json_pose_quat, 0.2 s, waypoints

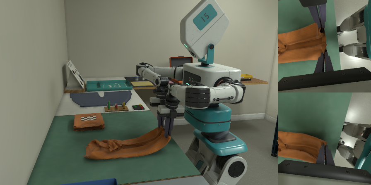R 292 -57 890, 4 13 -99, -100 1 -4, 4. L 297 71 890, 4 -13 -99, -100 0 -4, 5. Base. Camera 709 1150 1416, -22 -94 -25, -97 23 1
{"right": {"position": [0.292, -0.057, 0.890], "rotation": [0.061, -0.703, 0.708, 0.032], "gripper": 0.004}, "left": {"position": [0.297, 0.071, 0.890], "rotation": [0.031, 0.705, -0.706, 0.061], "gripper": 0.005}, "base": [0.000, 0.000, 0.000]}

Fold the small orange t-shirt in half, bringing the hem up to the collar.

{"right": {"position": [0.290, -0.057, 0.910], "rotation": [0.060, -0.703, 0.708, 0.032], "gripper": 0.000}, "left": {"position": [0.294, 0.072, 0.910], "rotation": [0.040, 0.702, -0.709, 0.057], "gripper": 0.000}}
